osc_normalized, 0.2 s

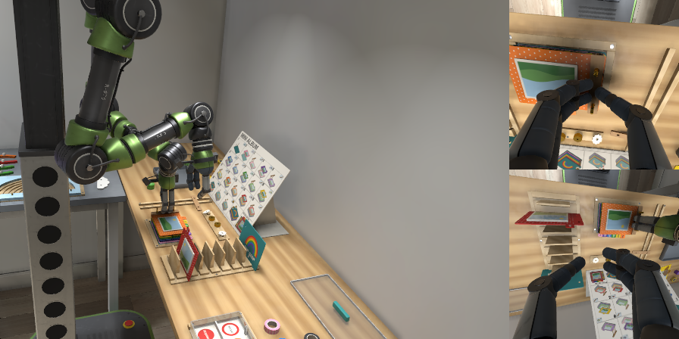R 301 -174 1036, 1 25 -97, -15 96 24, 25, tips 0 -22 146, 12 20 147, -12 20 147. L 259 39 858, 0 -6 -100, 0 100 -6, 3, tips 0 10 144, 12 -10 146, -12 -10 146. Base. Camera -90 -1306 1629, 42 82 -39, 91 -40 12

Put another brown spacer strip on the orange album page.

[0.001, -0.002, -0.001, 0.000, 0.000, 0.000, 0.60, 0.000, 0.000, 0.000, 0.000, 0.000, 0.000, 0.000, 0.000, 0.000, -0.001, -0.007, -0.010, 0.000, 0.000, 0.000, 0.78, 0.000, 0.032, 0.012, 0.000, -0.025, 0.006, 0.000, -0.025, 0.006, 0.000, 0.000, 0.000]
